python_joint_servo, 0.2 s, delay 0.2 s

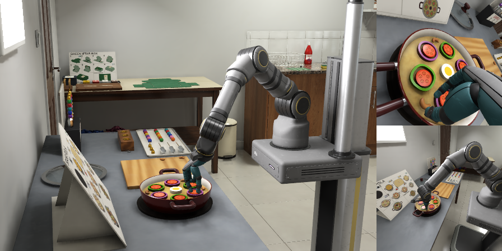R joints -19 44 20 91 -47 59 124, 475 202 881, -10 18 -98, 48 -86 -21, 11, tips 12 22 105, 12 55 106, 5 37 61. Torso joints 582. Base. Camera 782 1509 1424, -21 -95 -24, -98 21 0
arm.servo_j([-0.327, 0.763, 0.349, 1.596, -0.815, 1.034, 2.164])
arm.gripper.move(0.011)
arm.move_thumb(0.012, 0.022, 0.105)
arm.move_index(0.012, 0.055, 0.106)
arm.move_middle(0.005, 0.037, 0.061)
torso.move(0.582)
base.move(0.000, 0.000, 0.000)

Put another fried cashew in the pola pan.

arm.servo_j([-0.312, 0.690, 0.368, 1.596, -0.771, 1.091, 2.109])
arm.move_thumb(0.012, 0.023, 0.105)
arm.move_index(0.012, 0.056, 0.106)
arm.move_middle(0.005, 0.037, 0.062)
